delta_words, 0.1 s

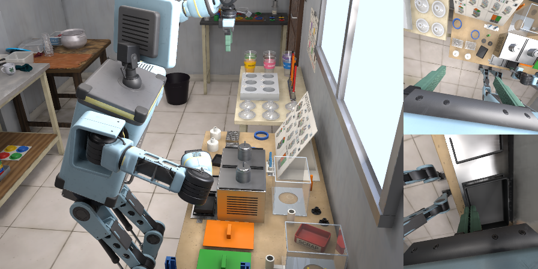R -58 1071 1315, 0 100 0, 99 0 -13, 2. L 105 543 1757, 0 100 0, -13 0 -99, 110. Base. Camera 1109, -2 50 87, 100 3 0

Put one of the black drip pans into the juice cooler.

R down 9 tipaway 0 close 2 L right 0 B500500500
